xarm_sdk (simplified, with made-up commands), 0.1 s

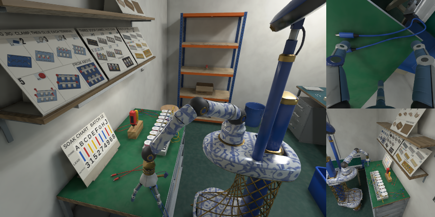R 477 421 35, -1 15 -99, 0 99 15, 142, tips 0 -82 146, 71 41 147, -71 41 147. Base. Camera 247 990 837, 23 -87 -43, -97 -26 0
arm.set_servo_cartesian([477.1, 420.7, 35.5, 171.1, -0.4, -180.0])
arm.set_gripper_position(850)
arm.move_thumb(0.0, -81.8, 146.4)
arm.move_index(71.4, 40.7, 146.6)
arm.move_middle(-70.8, 41.3, 146.5)
base.move(0.0, 0.0, 0.0)

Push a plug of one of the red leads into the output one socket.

arm.set_servo_cartesian([476.2, 420.6, 26.1, 171.0, -0.3, -180.0])
arm.move_index(71.8, 40.7, 147.0)
arm.move_middle(-70.8, 41.4, 146.4)
